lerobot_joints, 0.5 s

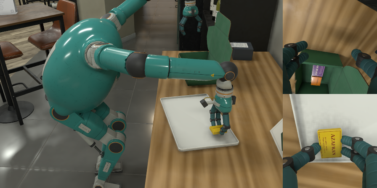R joints 125 93 -101 68 108 -84 -99, 550 -544 822, -1 -1 -100, -14 99 -1, 34, tips 0 -24 144, 12 26 146, -12 27 146. L joints 143 73 -92 88 112 -92 -123, 574 224 956, 7 -6 -100, 98 21 6, 78, tips 0 48 146, 12 -47 147, -12 -47 147. Torso joints 306. Base. Camera 250 -1407 1487, 1 86 -50, 100 -3 -3
{"right_j1.pos": 124.9, "right_j2.pos": 93.3, "right_j3.pos": -101.1, "right_j4.pos": 68.2, "right_j5.pos": 107.8, "right_j6.pos": -83.7, "right_j7.pos": -98.8, "right_grip.pos": 27, "right_thumb_x.pos": 0.0, "right_thumb_y.pos": -24.3, "right_thumb_z.pos": 144.3, "right_index_x.pos": 11.5, "right_index_y.pos": 26.3, "right_index_z.pos": 146.2, "right_middle_x.pos": -11.5, "right_middle_y.pos": 26.6, "right_middle_z.pos": 146.2, "left_j1.pos": 143.1, "left_j2.pos": 73.3, "left_j3.pos": -91.7, "left_j4.pos": 87.7, "left_j5.pos": 112.0, "left_j6.pos": -91.5, "left_j7.pos": -123.5, "left_grip.pos": 62, "left_thumb_x.pos": 0.0, "left_thumb_y.pos": 48.3, "left_thumb_z.pos": 145.6, "left_index_x.pos": 11.5, "left_index_y.pos": -47.3, "left_index_z.pos": 146.7, "left_middle_x.pos": -11.5, "left_middle_y.pos": -47.2, "left_middle_z.pos": 146.8, "t1.pos": 306.3, "forward.pos": 0.0, "left.pos": 0.0, "turn_left.pos": 0.0}

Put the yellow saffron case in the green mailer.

{"right_j1.pos": 129.4, "right_j2.pos": 93.2, "right_j3.pos": -102.1, "right_j4.pos": 68.9, "right_j5.pos": 107.4, "right_j6.pos": -87.0, "right_j7.pos": -100.0, "right_grip.pos": 15, "right_thumb_x.pos": 0.0, "right_thumb_y.pos": -4.0, "right_thumb_z.pos": 136.6, "right_index_x.pos": 11.5, "right_index_y.pos": 8.7, "right_index_z.pos": 141.2, "right_middle_x.pos": -11.5, "right_middle_y.pos": 8.1, "right_middle_z.pos": 141.1, "left_j1.pos": 142.9, "left_j2.pos": 73.4, "left_j3.pos": -91.7, "left_j4.pos": 87.9, "left_j5.pos": 111.9, "left_j6.pos": -91.3, "left_j7.pos": -123.5, "left_grip.pos": 62, "left_thumb_x.pos": 0.0, "left_thumb_y.pos": 48.5, "left_thumb_z.pos": 145.6, "left_index_x.pos": 11.5, "left_index_y.pos": -47.3, "left_index_z.pos": 146.6, "left_middle_x.pos": -11.5, "left_middle_y.pos": -47.6, "left_middle_z.pos": 146.8, "t1.pos": 307.5, "forward.pos": -0.1, "left.pos": 0.0, "turn_left.pos": 0.0}
